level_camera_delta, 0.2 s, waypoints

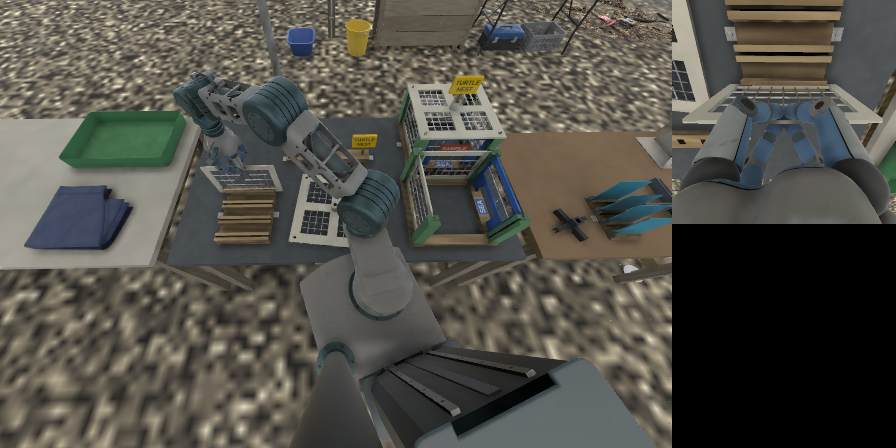R -353 628 533, 0 100 0, -72 0 69, 7, tips 0 -14 156, 13 0 156, 0 12 157, -12 0 156. Base. Camera 1534, 0 90 44, 100 0 0

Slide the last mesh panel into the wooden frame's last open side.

R501468500500500500493t500524484i464500472m500463471r536500471
